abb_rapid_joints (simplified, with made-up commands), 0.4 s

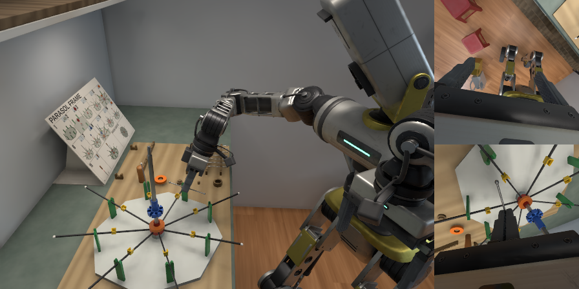R joints 48 66 -48 127 60 -87 -97, 426 -268 147, 41 1 -91, 45 87 21, 2. L joints 119 58 -82 129 123 -104 77, 282 199 322, 0 0 -100, 0 -100 0, 110. Torso joints 368. Base. Camera 650 372 701, -38 -77 -52, -90 43 3
T_ROB_R: MoveAbsJ [48.5,66.0,-48.2,127.4,59.9,-86.6,-97.3], v10, fine, tool0;
T_ROB_R: g_MoveTo 1.5;
T_ROB_L: MoveAbsJ [119.0,57.9,-82.2,129.1,123.3,-104.2,76.7], v10, fine, tool0;
T_ROB_L: g_MoveTo 110.0;
Set_torso [368.1];
Set_base [0.0,0.0,0.0];

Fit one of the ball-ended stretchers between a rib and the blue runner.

T_ROB_R: MoveAbsJ [48.7,64.0,-49.2,121.6,64.4,-76.6,-122.9], v100, fine, tool0;
T_ROB_R: g_MoveTo 0.0;
